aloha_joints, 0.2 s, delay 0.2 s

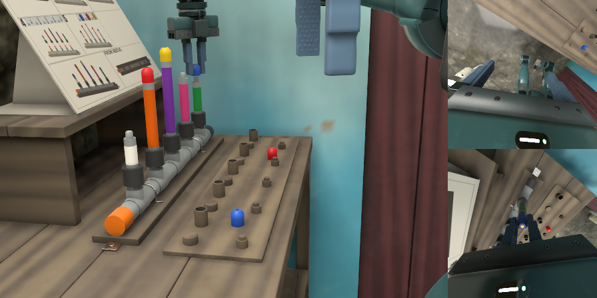R joints 109 61 -107 55 -82 95 -126, 501 -549 203, 0 0 -100, -88 -48 0, 21. L joints 128 54 -98 112 -60 102 -120, 368 224 321, 0 0 -100, 0 -100 0, 110. Torso joints 359. Base. Camera 453 629 365, -1 -96 -29, -100 2 -4
[2.239, 0.942, -1.714, 1.962, -1.054, 1.787, -2.091, 1.00, 1.908, 1.072, -1.875, 0.964, -1.435, 1.658, -2.197, 0.19, 0.359, 0.000, 0.000, 0.000]

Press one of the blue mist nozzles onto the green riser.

[2.237, 0.936, -1.715, 1.957, -1.055, 1.787, -2.092, 1.00, 1.859, 1.081, -1.876, 0.972, -1.430, 1.609, -2.197, 0.00, 0.359, 0.000, 0.000, 0.000]
